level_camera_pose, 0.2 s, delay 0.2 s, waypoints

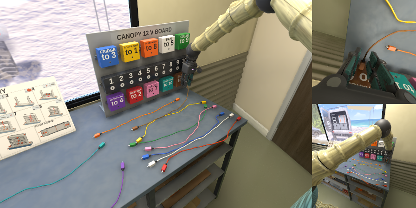R 190 499 1012, -10 99 13, -82 0 -57, 26. Camera 1439, -1 55 84, 100 3 0
R548625503490599513418500443026

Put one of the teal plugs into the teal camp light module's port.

R548624502490599514418500442026
